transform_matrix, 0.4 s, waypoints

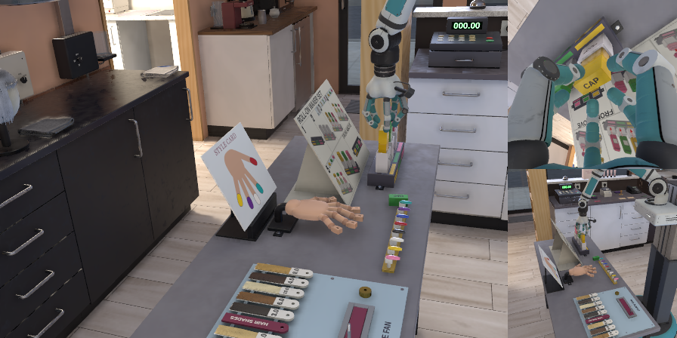R 514 -276 195, 0 -11 -99, 100 6 -1, 41, tips 0 -29 147, 39 -13 146, 17 23 146, -17 24 147, -39 -12 147. Base. Camera 136 1229 725, 44 -80 -40, -89 -46 -6
matrix: -0.062 0.998 -0.001 0.514 0.993 0.062 -0.105 -0.276 -0.105 -0.008 -0.994 0.195; gripper: 0.041; thumb: 0.000 -0.029 0.147; index: 0.039 -0.013 0.146; middle: 0.017 0.023 0.146; ring: -0.017 0.024 0.147; little: -0.039 -0.012 0.147
base: 0.000 0.000 0.000

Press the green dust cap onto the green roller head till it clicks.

matrix: 0.334 0.940 -0.069 0.478 0.942 -0.336 -0.019 -0.250 -0.041 -0.059 -0.997 0.204; thumb: 0.000 -0.029 0.146; middle: 0.017 0.023 0.147; ring: -0.017 0.023 0.147; little: -0.039 -0.013 0.147
